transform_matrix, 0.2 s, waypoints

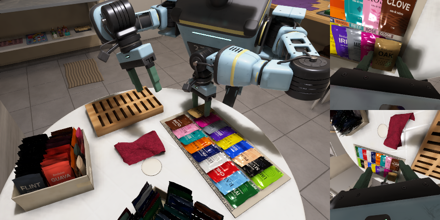R 590 -39 217, 5 42 -91, -12 -90 -43, 76. L 391 72 33, 6 12 -99, -48 -87 -13, 63. Base. Camera 991 267 570, -64 -39 -66, -52 85 0
right matrix: 0.991 -0.120 0.052 0.590 -0.131 -0.897 0.422 -0.039 -0.004 -0.425 -0.905 0.217; gripper: 0.076
left matrix: 0.878 -0.475 0.058 0.391 -0.479 -0.870 0.121 0.072 -0.007 -0.134 -0.991 0.033; gripper: 0.063
base: 0.000 0.000 0.000

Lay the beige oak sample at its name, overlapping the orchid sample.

left matrix: 0.878 -0.476 0.059 0.391 -0.479 -0.869 0.120 0.074 -0.006 -0.134 -0.991 0.024; gripper: 0.060
